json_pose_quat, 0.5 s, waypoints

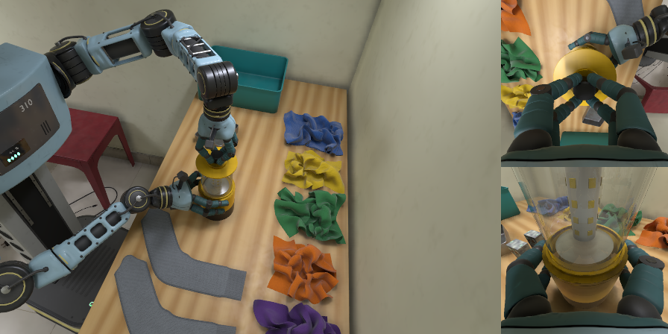R 541 167 75, 68 68 -27, 71 -70 0, 97, tips 19 -56 131, 19 58 131, -19 57 132, -19 -56 132. L 546 171 229, 0 0 -100, -97 -24 0, 6, tips 19 11 130, 19 -11 130, -19 -10 130, -19 10 130. Base. Camera 796 -346 847, -19 63 -75, 92 38 8
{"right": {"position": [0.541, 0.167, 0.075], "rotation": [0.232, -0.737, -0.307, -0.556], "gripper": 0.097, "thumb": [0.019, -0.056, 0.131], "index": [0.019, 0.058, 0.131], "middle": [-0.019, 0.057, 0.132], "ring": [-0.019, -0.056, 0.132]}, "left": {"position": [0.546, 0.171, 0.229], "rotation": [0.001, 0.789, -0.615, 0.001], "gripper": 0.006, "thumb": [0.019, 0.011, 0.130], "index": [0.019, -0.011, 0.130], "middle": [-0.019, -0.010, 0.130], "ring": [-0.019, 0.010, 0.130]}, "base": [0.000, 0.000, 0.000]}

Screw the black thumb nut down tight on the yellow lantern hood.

{"right": {"position": [0.541, 0.167, 0.074], "rotation": [0.235, -0.738, -0.305, -0.554], "gripper": 0.083, "thumb": [0.019, -0.021, 0.131], "index": [0.018, 0.011, 0.129], "middle": [-0.020, 0.015, 0.130], "ring": [-0.020, -0.014, 0.130]}, "left": {"rotation": [0.002, 0.244, -0.970, 0.002], "gripper": 0.000, "thumb": [0.019, 0.004, 0.128], "index": [0.020, 0.000, 0.125], "middle": [-0.018, -0.001, 0.126], "ring": [-0.018, -0.002, 0.124]}}
